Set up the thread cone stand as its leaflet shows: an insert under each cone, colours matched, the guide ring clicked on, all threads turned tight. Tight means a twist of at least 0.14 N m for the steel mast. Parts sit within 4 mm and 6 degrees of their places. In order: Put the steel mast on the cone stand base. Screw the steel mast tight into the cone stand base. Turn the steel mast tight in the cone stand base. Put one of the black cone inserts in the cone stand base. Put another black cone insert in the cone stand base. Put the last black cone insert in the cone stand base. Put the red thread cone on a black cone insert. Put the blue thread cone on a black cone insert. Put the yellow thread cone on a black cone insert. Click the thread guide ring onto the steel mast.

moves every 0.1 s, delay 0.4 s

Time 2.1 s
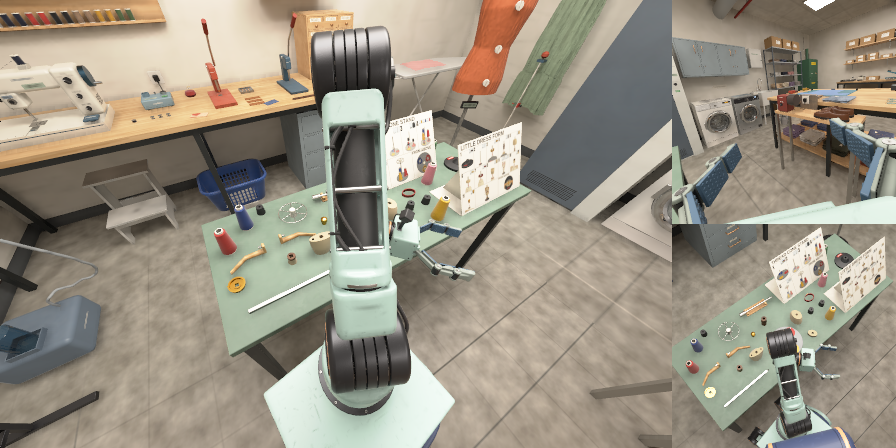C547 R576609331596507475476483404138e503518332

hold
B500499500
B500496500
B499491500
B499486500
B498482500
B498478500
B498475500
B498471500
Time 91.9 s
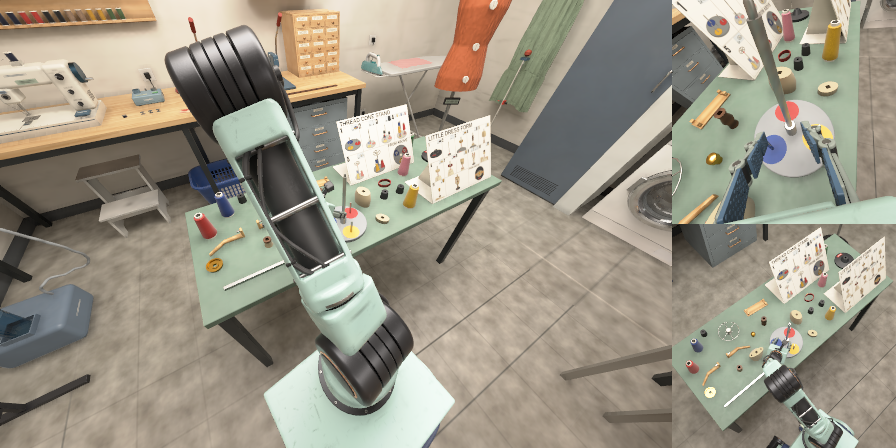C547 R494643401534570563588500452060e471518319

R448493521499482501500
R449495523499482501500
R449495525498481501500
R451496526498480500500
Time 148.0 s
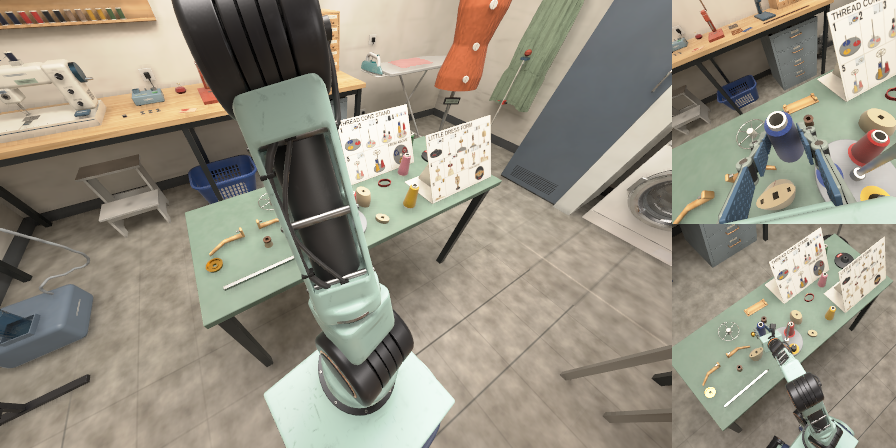C547 R475619414485562577598501518046e483506306

R502520500e479515512
R500514500e489510509
R500508499500501500500e496505505
Re499502502
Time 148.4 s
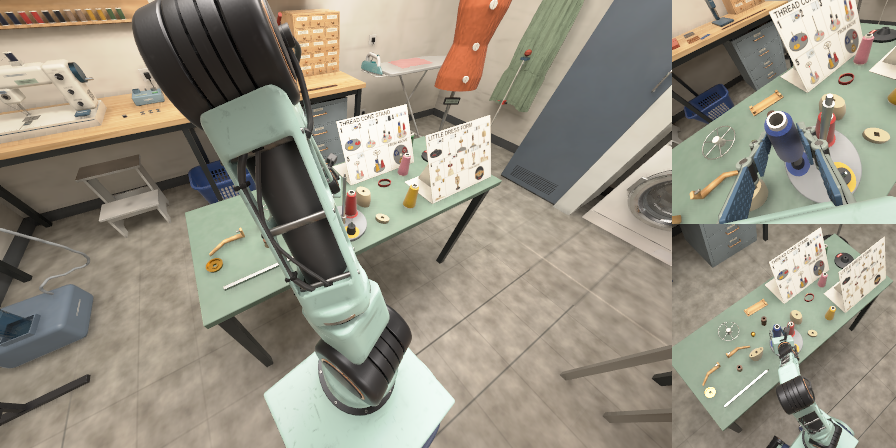C547 R490627411501564577600500498046e473512309

R499500500500500500500
hold
hold
hold
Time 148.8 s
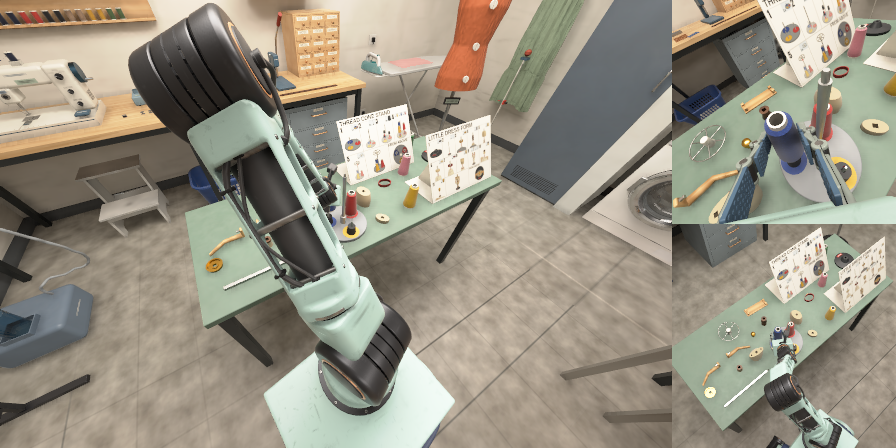C547 R490632411503565576600500496046e470515311

R499499499
R498500499
R498502500
R498504500
R499509500
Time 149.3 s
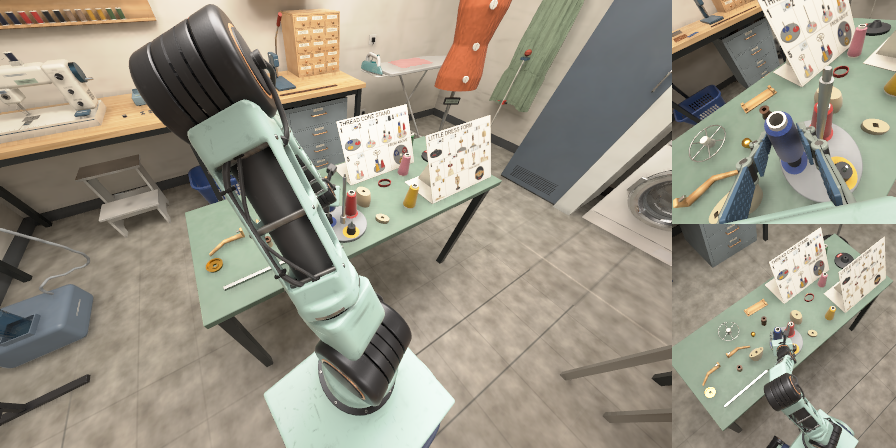C547 R490632411503565576600500496046e470515311

R500514499
R501518500
R501521500
R500524500
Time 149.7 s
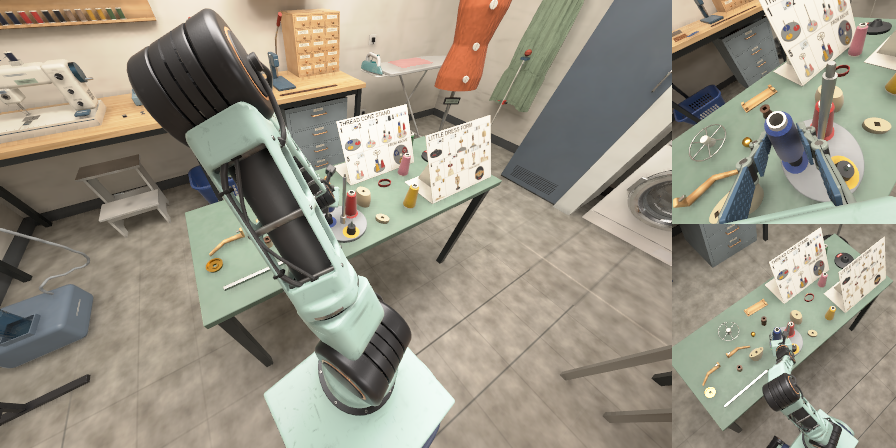C547 R489634411503565576600500496046e469515312

R500525500
R500522500
R500515500
R500508499
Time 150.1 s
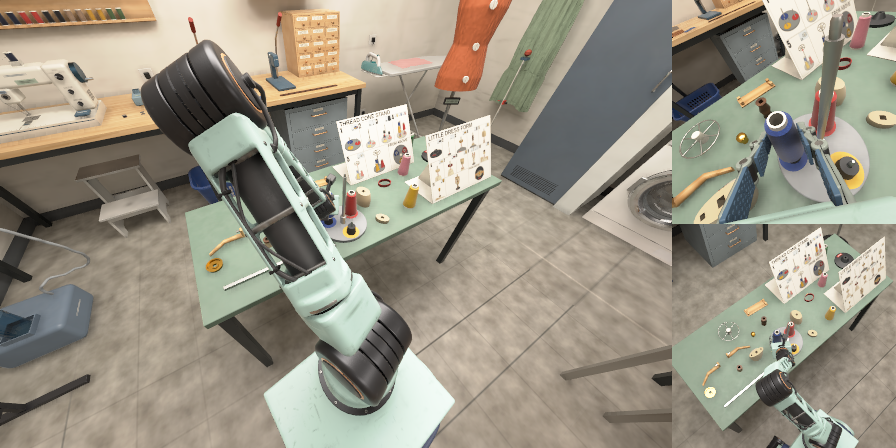C547 R489644411503565576600500496046e463523319

hold
hold
hold
R500500500500500500511
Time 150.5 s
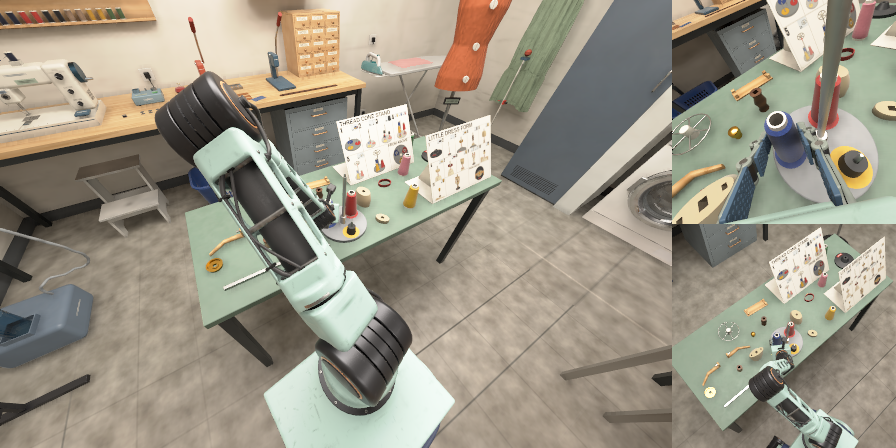C547 R489651411503565576600500496046e460529323

hold
hold
hold
hold
hold
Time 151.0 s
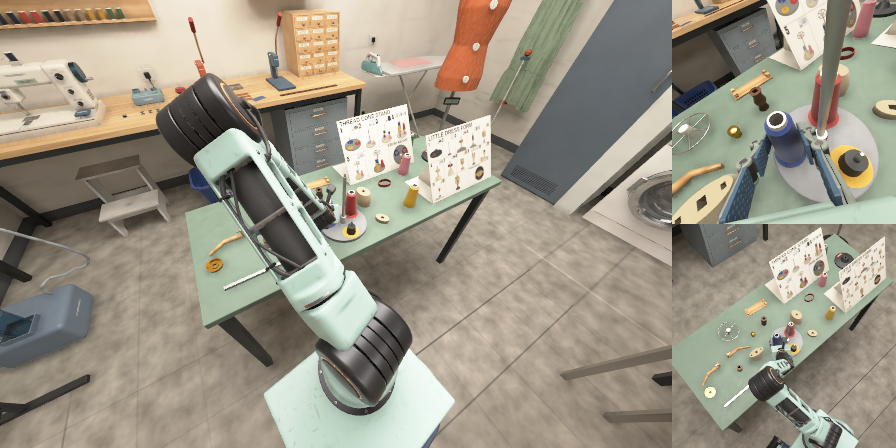C547 R489651411503565576600500496049e459530324

R500495497
R499489493
R499481487
R500473483500501500516e514471474
R501464481499503500500e518465463
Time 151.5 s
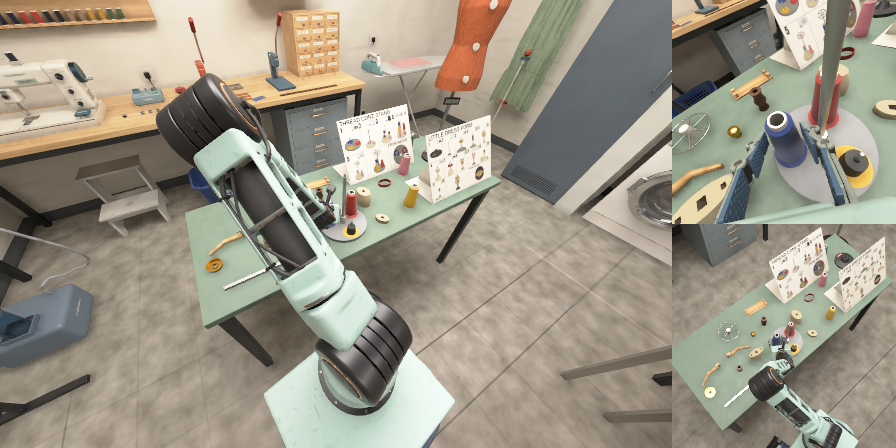C547 R489651411503565576600500496057e459530324

R504458482499505500500e518466454
R510454491499507500500e515472454
R516452501499509500500e513479458
R520453508499509500500e511485466
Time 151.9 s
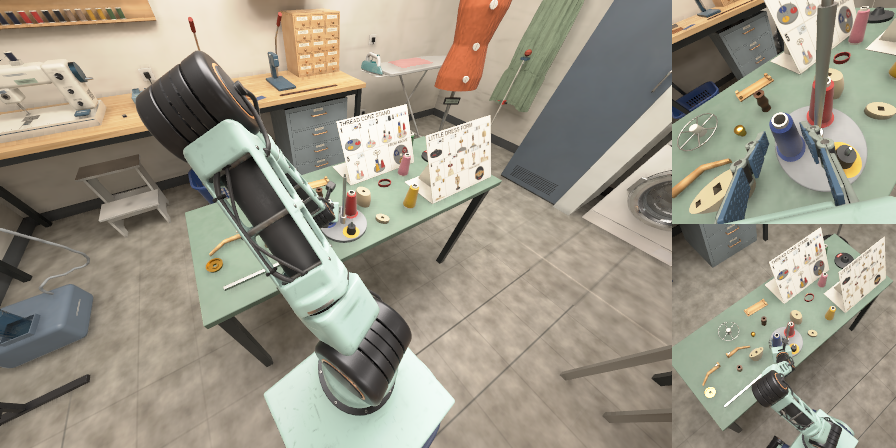C547 R489641404504565576600500495063e465517311

R523454511498510500500
R528456513498511500500
R532460516499512500500
R537469517499514500500
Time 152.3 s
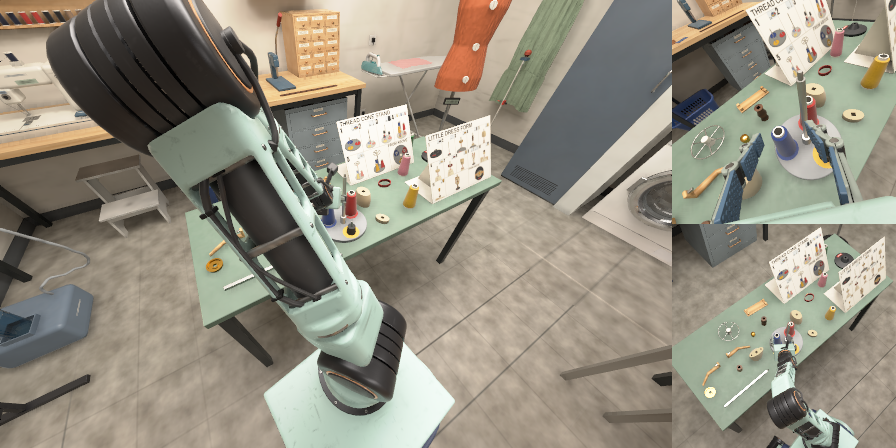C547 R493623401511566574599500486073e470509297

R543476519499515500500
R547489519499516500500
R549500519499516500500
R548509519499515501500
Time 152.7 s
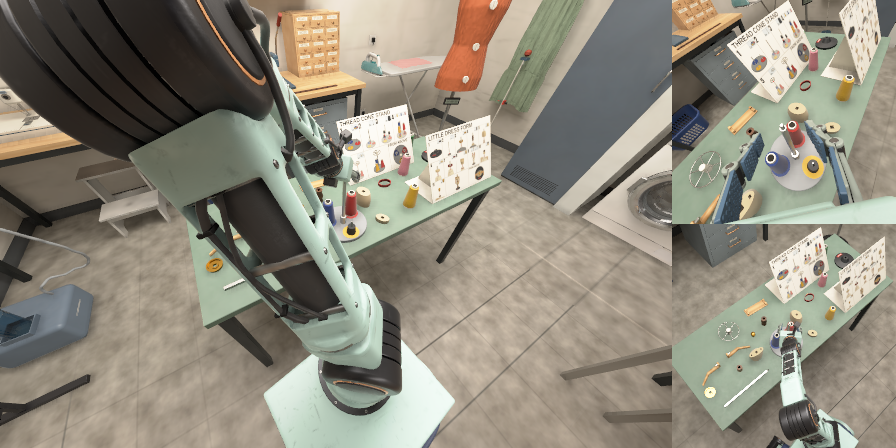C547 R505604406521568570596500471073e475504289

R548514518499514501500
R547519517499513500500e500520544
R545523517500512500500e502523544
R543525518500510500500e508522542
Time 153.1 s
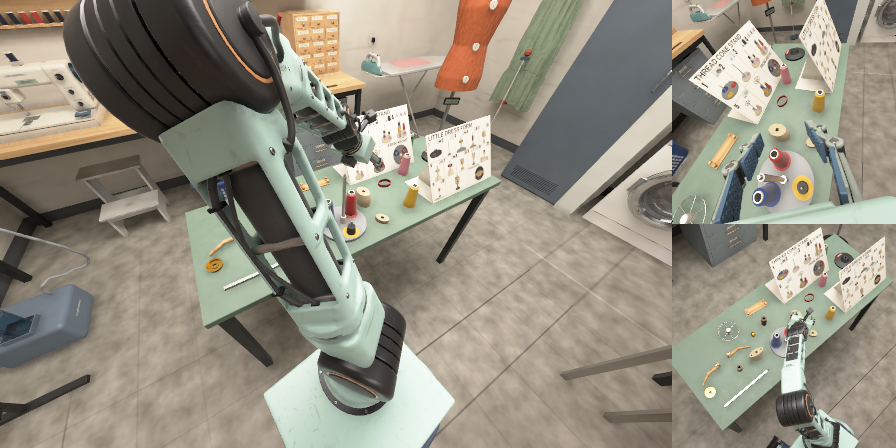C547 R525599415536570561586500449073e475507299

R543525518501508500500e514522540
R541526518501506500500e517522537
R540528518501505499500
R537529519501504499500
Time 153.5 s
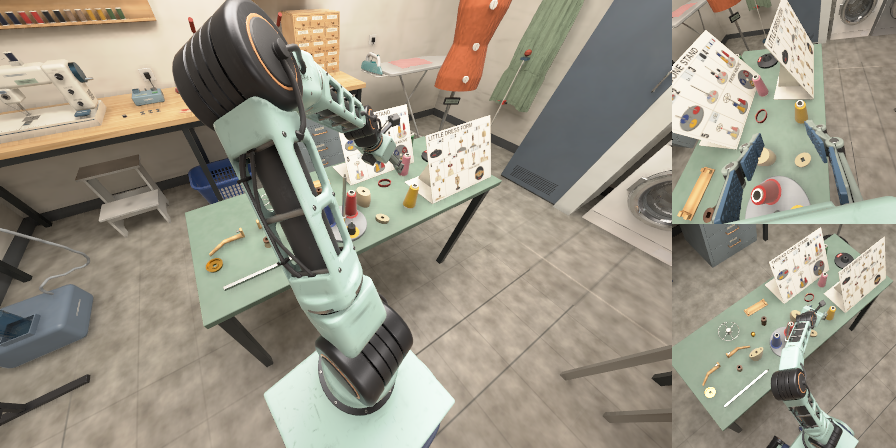C547 R545606423547572551574500433073e476515318

R533531518502504499500
R523529513502504499500
R512527508501503499500
R505519505
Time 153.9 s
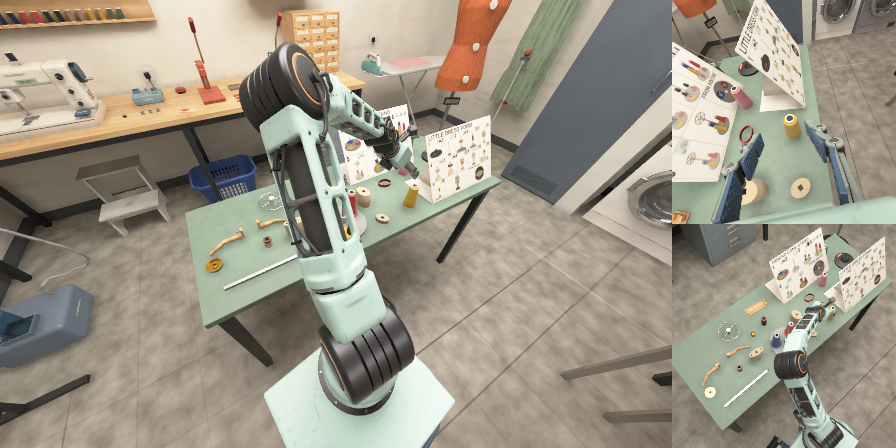C547 R564618431552572546566500425073e483526335

R503513502500500500500
R501506501
R500502501
hold
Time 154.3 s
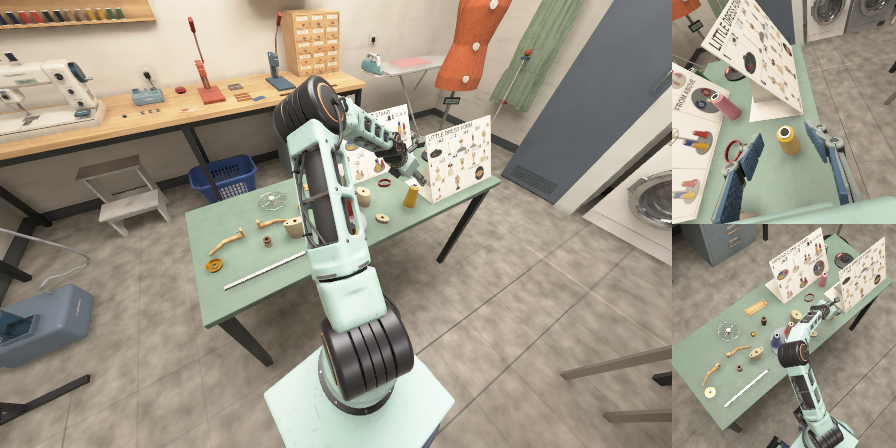C547 R574631436556571543561500421073e488537347

hold
hold
R500504501
R500509502
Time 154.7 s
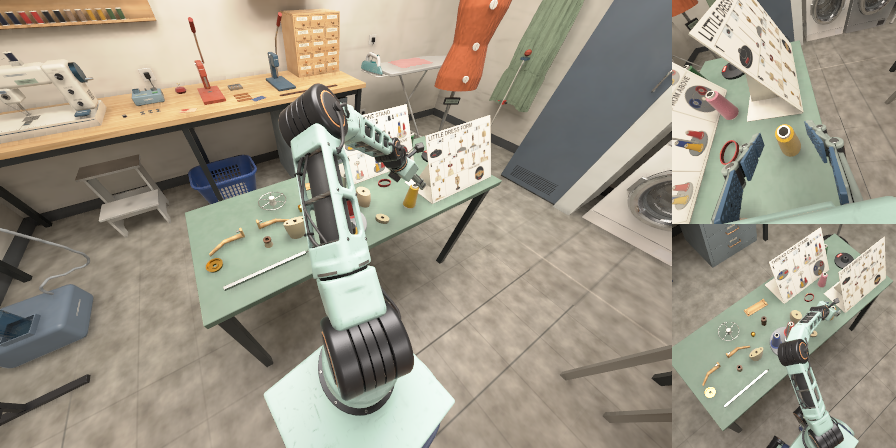C547 R575634437556571543561500421073e489539349

R502517503
R504524505
R506529506
R506528505
R506524504
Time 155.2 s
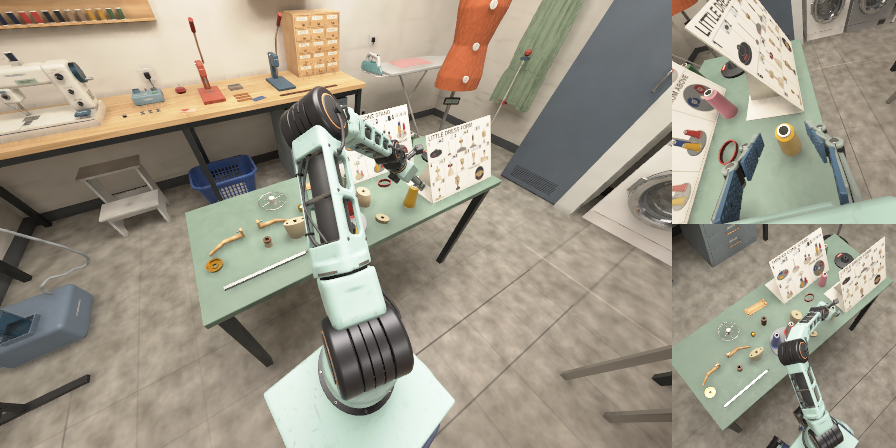C547 R575637438556571543561500421073e490541349

R504519504
R503513502
R502507501
R501503501
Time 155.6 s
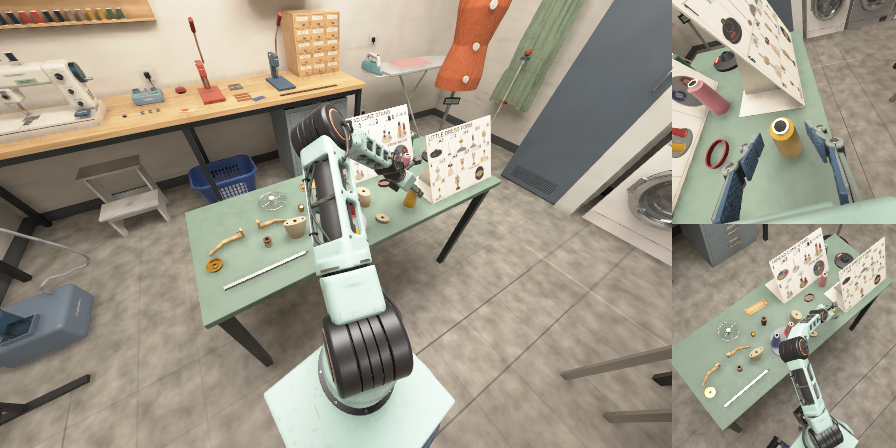C547 R578649440556571543561500421073e492549354

hold
hold
hold
hold
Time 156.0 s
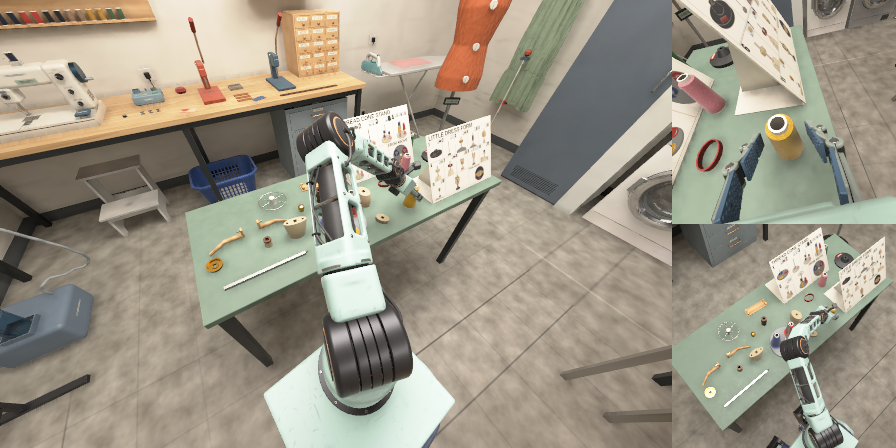C547 R579654441556571543561500421073e494553357

R500500500500500500460
R500500500500500500460
R500500500500500500460
R500500500500500500460
R500500500500500500460
R500500500500500500490
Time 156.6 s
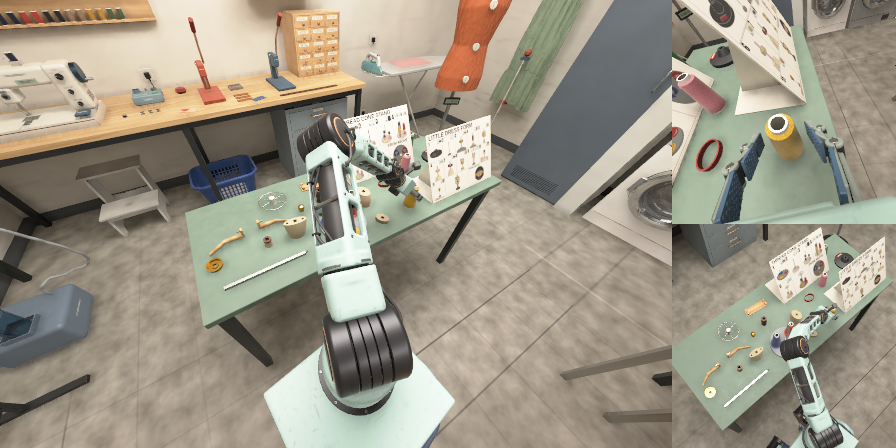C547 R579654441556571543561500421069e494553357

R500500500500500500490
R500500500500500500490
hold
hold
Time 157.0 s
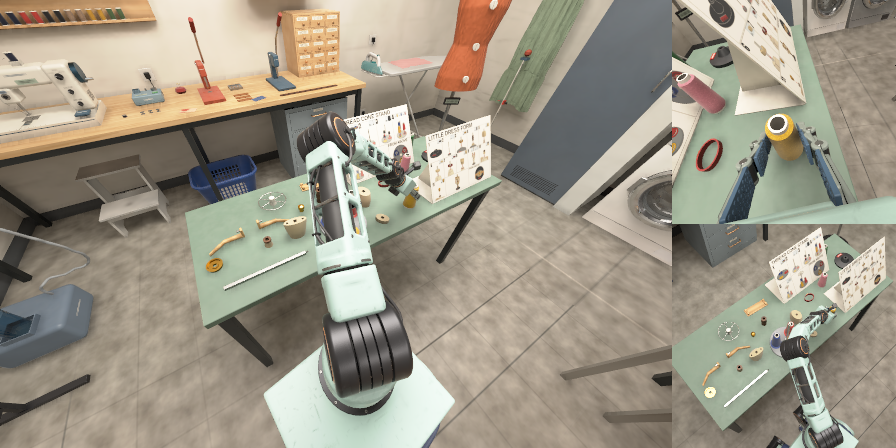C547 R579654441556571543561500421046e494553357

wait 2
R500495500
R500488500
R500477500
R498468499
R491466493500499500500
R482468488500498500500
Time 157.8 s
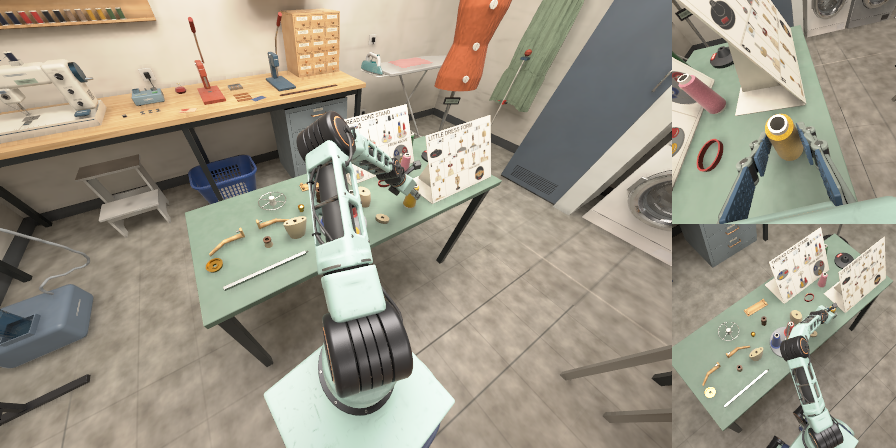C547 R579653441556571543561500421045e494553357

R471472481500497499500e474473476
R464477476500497499500e467475473
R460479473501497499500e465476469
R459481472500496499500e467478467
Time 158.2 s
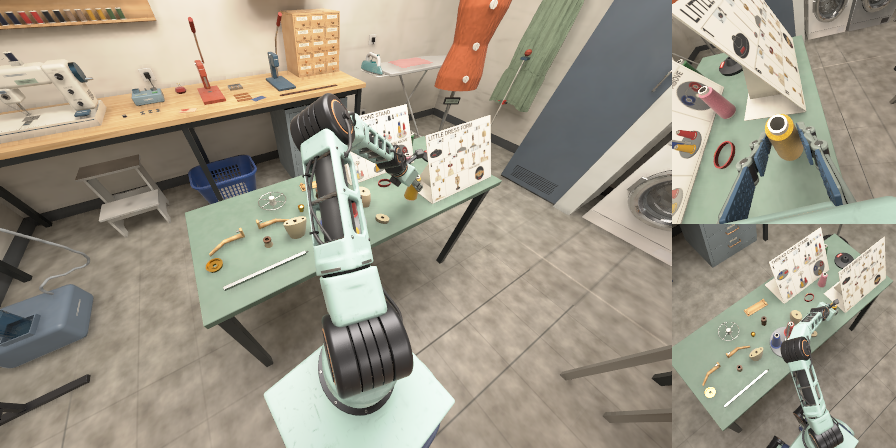C547 R576640439555571544562500422045e493544352

R459484472500496499500
R460485472500496499500
R459485472500495499500
R458486471501495499500
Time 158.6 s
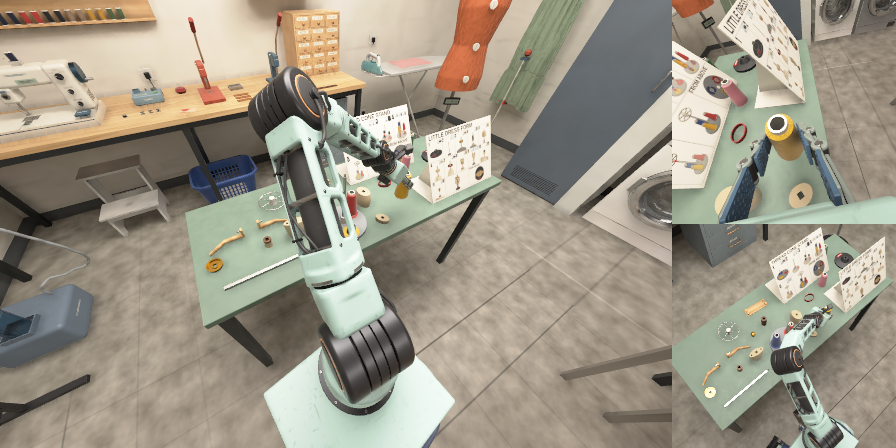C547 R561629428553570548567501426045e481532340

R458488472501495499500
R457490473500494499500
R456495473499494500500
R456500475499493501500
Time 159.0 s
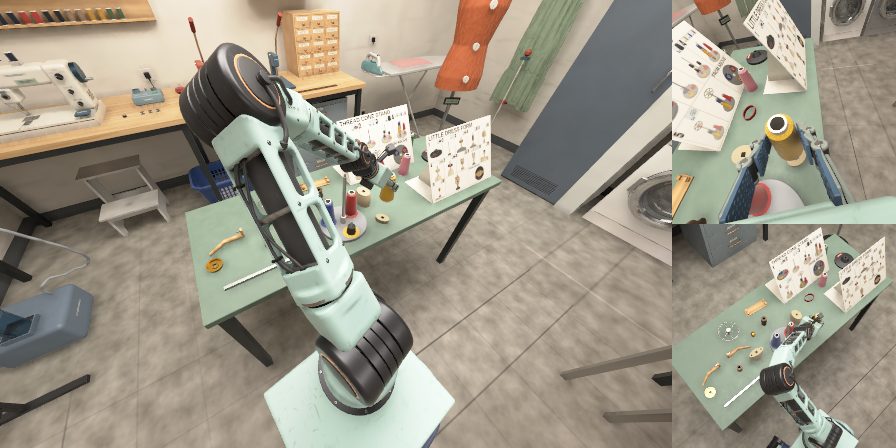C547 R543623416550569553572500431045e468523324

R459508479498492501500
R466517484497492501500
R480523492498494501500
R492524497
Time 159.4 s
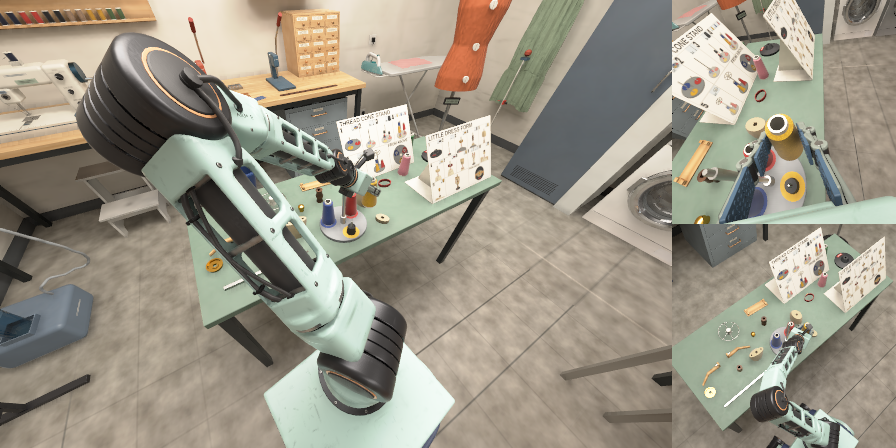C547 R521620402544569558579501439045e457518301

R499519499
R500513500500499500500
R500506500
R500502500
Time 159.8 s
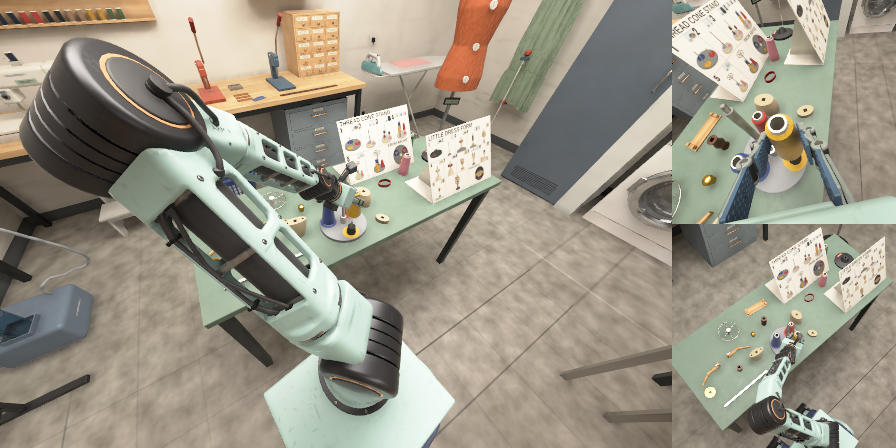C547 R512627398539570560584500446045e455519298

hold
hold
hold
hold
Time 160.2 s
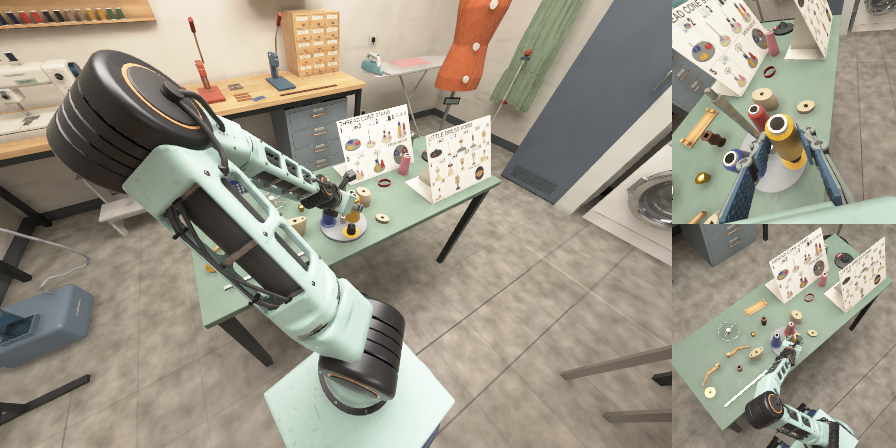C547 R512632398538570560585500447045e454521302

R499500499499500501500
R499502499
R500504500
R500509500
R499513500e498506510
R500518500e498509514
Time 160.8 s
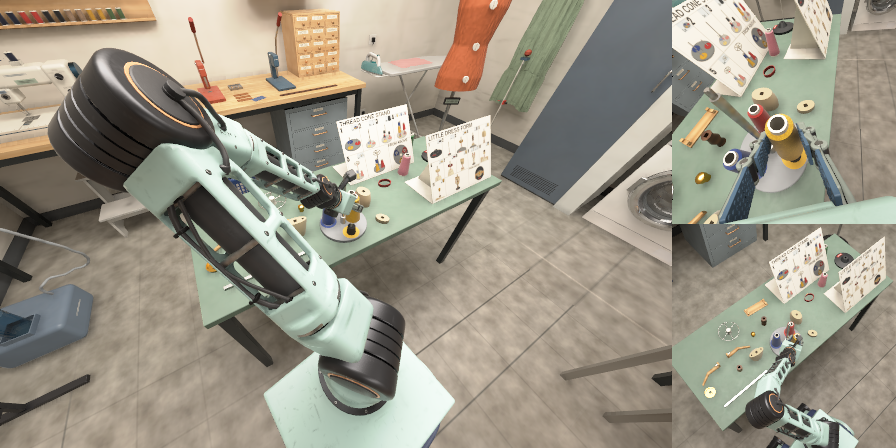C547 R512632398538571560585500447045e455520302

R500522500e497511516
R500524500e497513518
R500524499e496514518
R500520499e497513515
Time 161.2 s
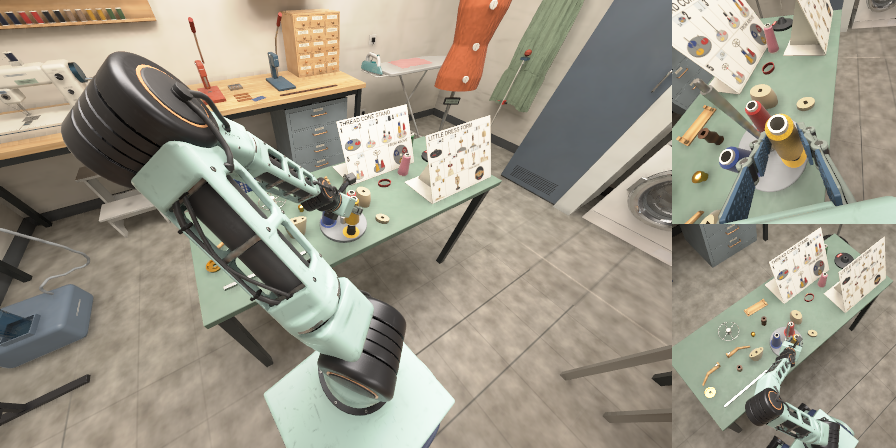C547 R512636398537571560584500446045e454522305

R500515500e498510511
R500508500e500505506
Re501501502
hold
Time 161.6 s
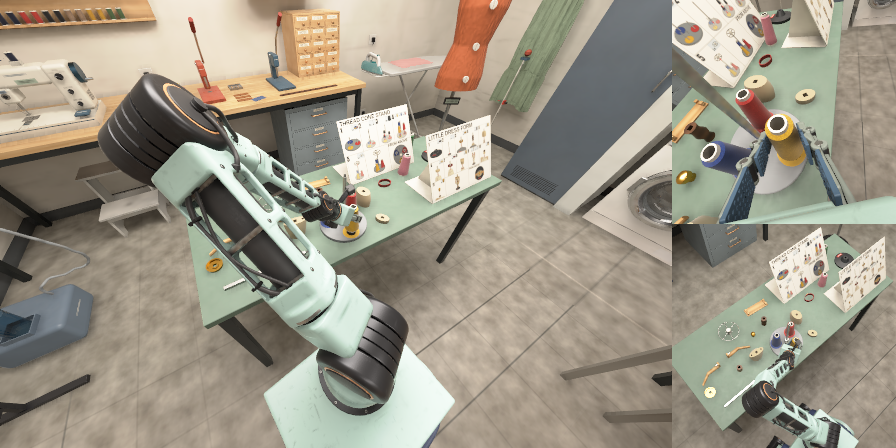C547 R512646398538571559584500447045e452528313

hold
R500500500500500500512
hold
hold
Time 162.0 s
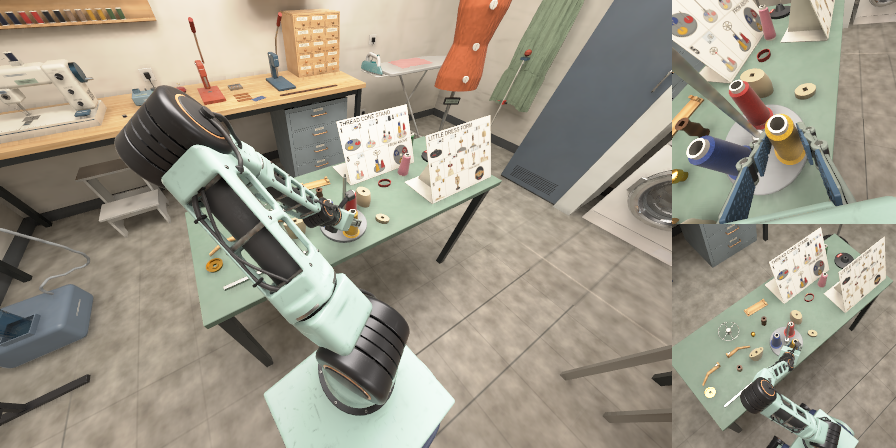C547 R512651398537571560585500447045e451531316

hold
hold
hold
R498496497
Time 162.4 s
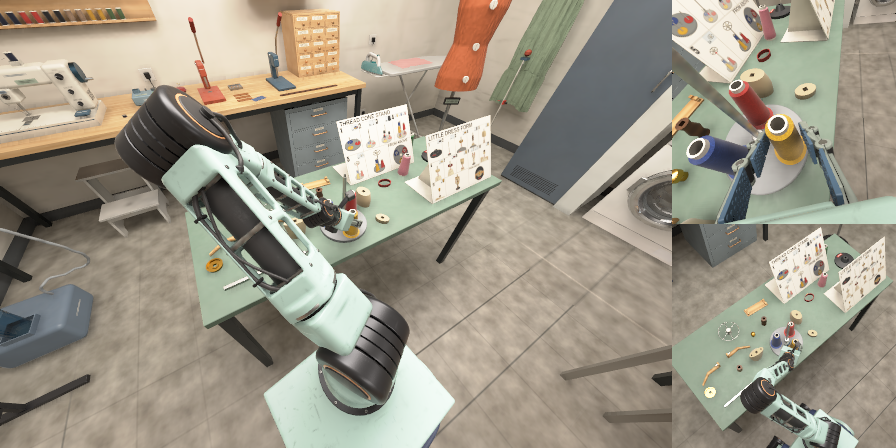C547 R512651398537571560585500447058e451531316

R497490494
R494480491
R491473488500499500497
R487468486500498500500
R483469489500496499500
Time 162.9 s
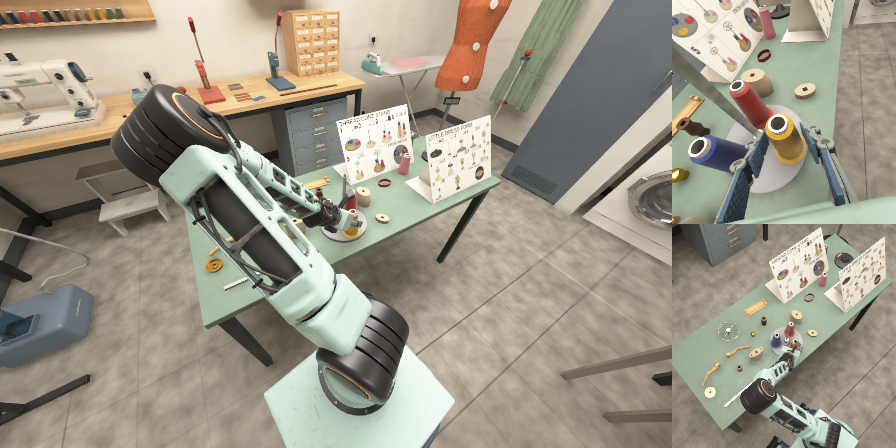C547 R511649397537571559585500447058e451530315

R471476500500491499500
R460486512501488500500
R455493521501487500500
R453496524500487499500
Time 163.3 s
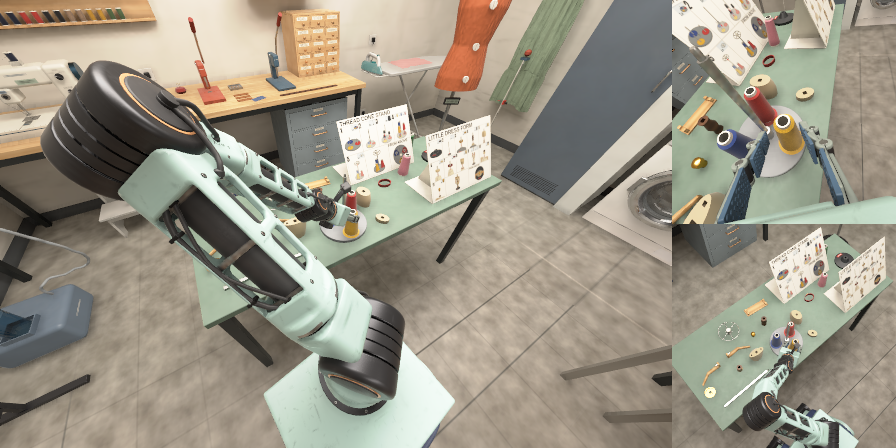C547 R507637392535571560586501449055e452523302

R454497524500487500500
R454498525501487500500
R454498526501487500500
R453499526501487500500
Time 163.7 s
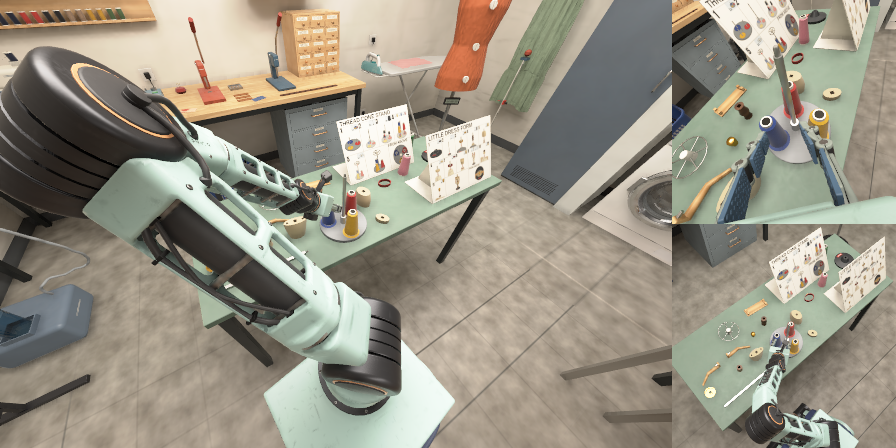C547 R487631398523571567594500467055e452519293

R455499526501487501500
R455499526501487501500
R454499527501487501500
R455501527501487501500
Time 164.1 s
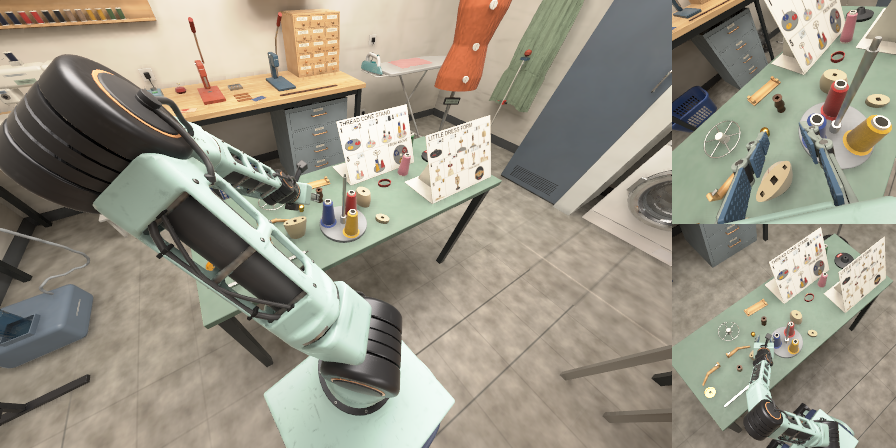C547 R469630408512570570599500483055e452520295

R457505528501486501500
R459510528500486501500
R463516528499486500500
R469522525498486500500
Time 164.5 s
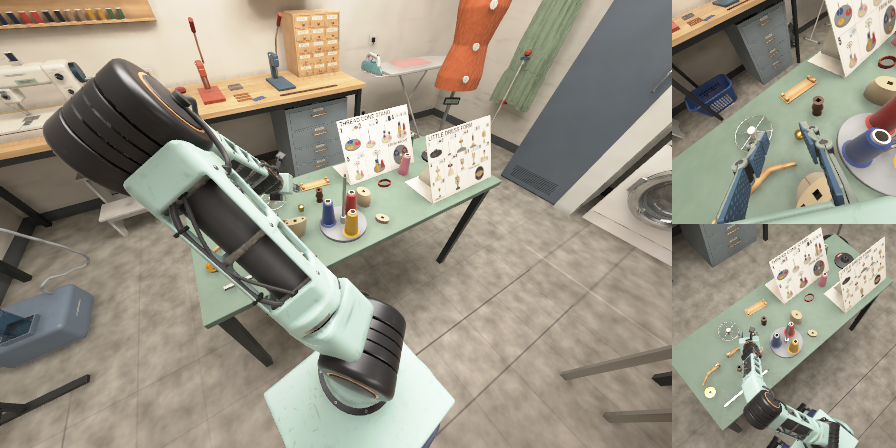C547 R446630421497569572600500504055e453523306

R481525519498489501500
R491524513499493501500
R497519507
R499513504
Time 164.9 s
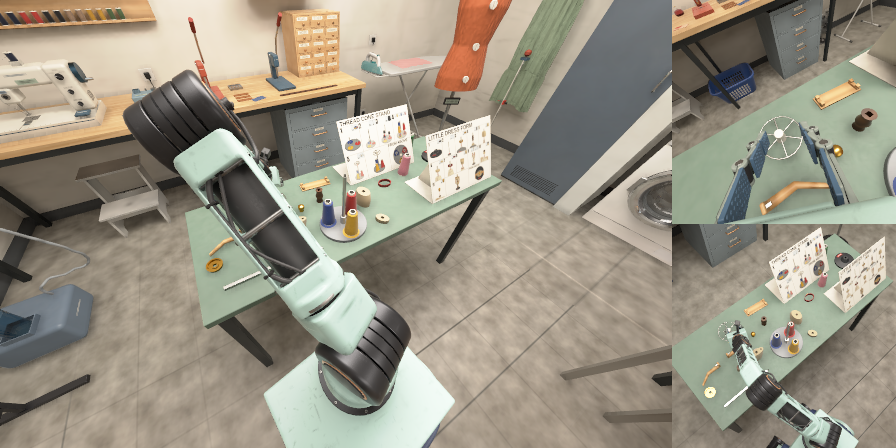C547 R431636431485570570598499522055e456527317

R500506502
R500502501
hold
hold
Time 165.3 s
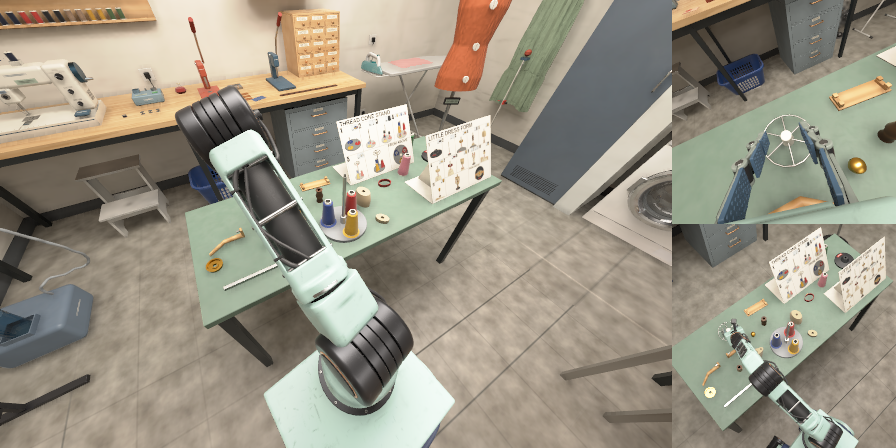C547 R427645436479571567595500530055e460534329

hold
R499505501500499500500
R498511503
R497520507
R495525510
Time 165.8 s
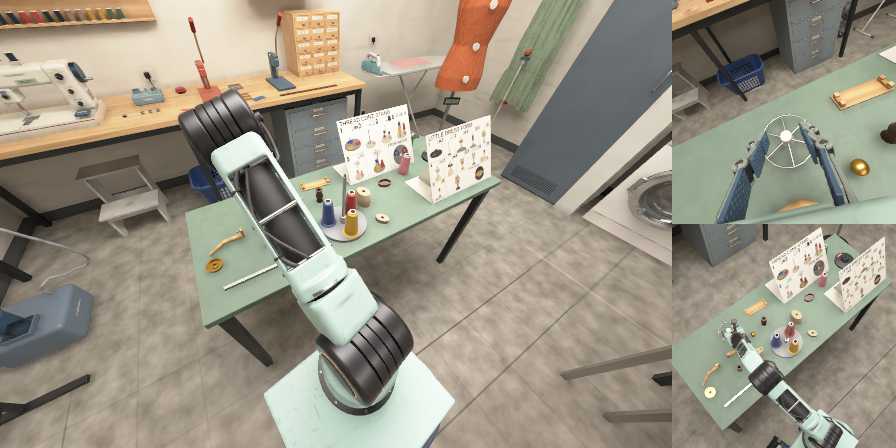C547 R427646437479571567595500530055e460535330

R496525510
R497522508
R498515505
R499509503
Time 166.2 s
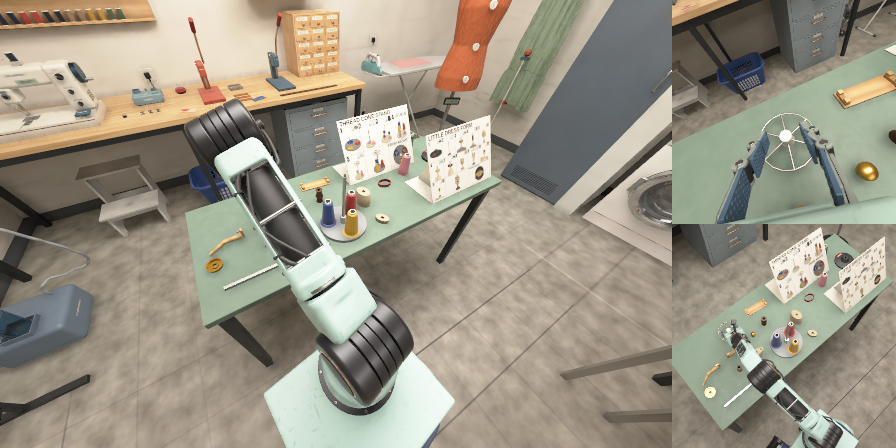C547 R426652439478571567595500531055e459539332

R499503502
hold
R500501500
hold
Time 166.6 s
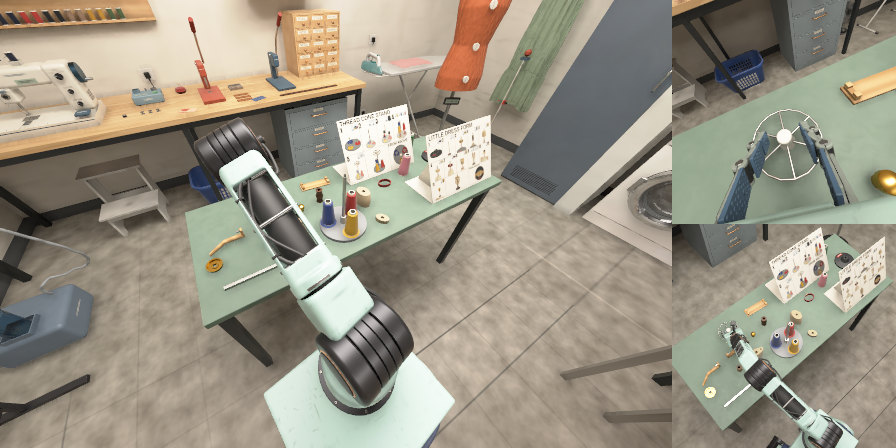C547 R425661442478571567595500531055e456547336

R500500500
hold
hold
hold
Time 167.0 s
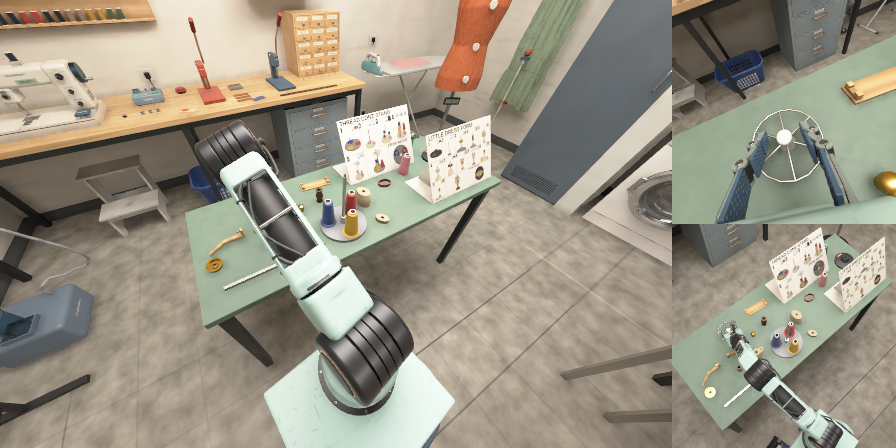C547 R425661443478571567595500531055e456549337

R500500500500500500460
R500500500500500500460
R500500500500500500460
R500500500500500500460
R500500500500500500468
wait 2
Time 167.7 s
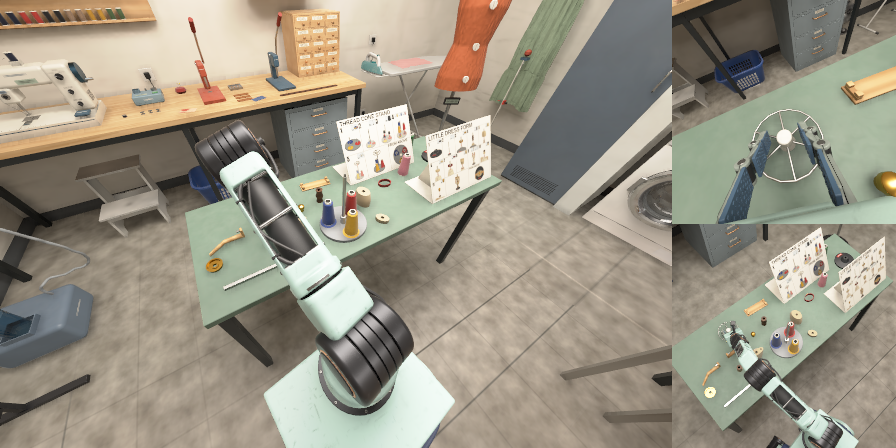C547 R425661443478571567595500531038e456549337

hold
hold
hold
hold
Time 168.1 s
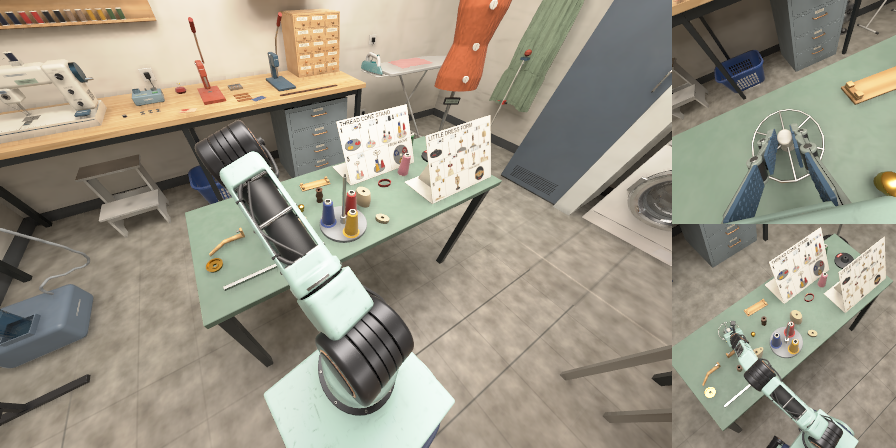C547 R425661443478571567595500531024e456549337

Re496501497
hold
R500500500e490504494
Re487506492
R500500500501500500500e487506491
Re486507491
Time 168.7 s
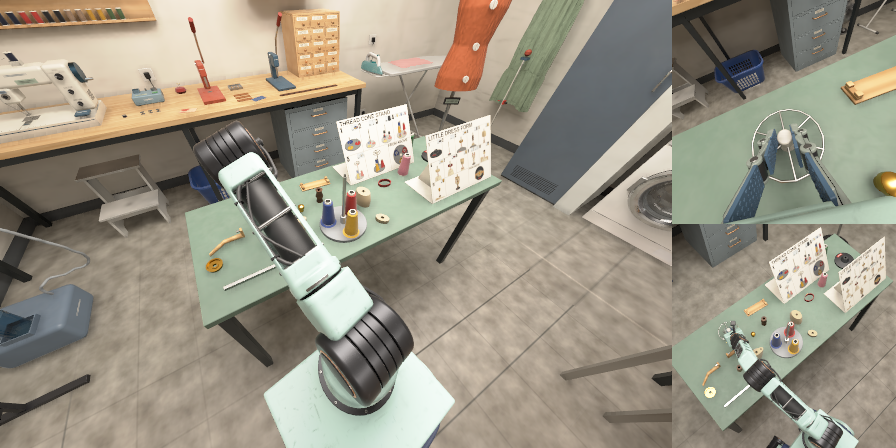C547 R424661442478571567595500531024e456549337

Re485508490
R500499501e483511488
Re481514486
Re479517485
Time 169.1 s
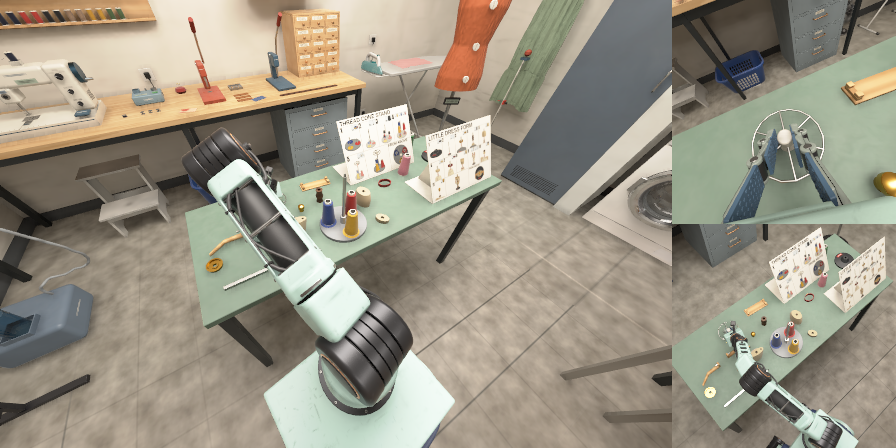C547 R425661442478571567595500531024e451551334

Re477521483
R500496500e484514487
R500490500e495500493
R501480500500501500500
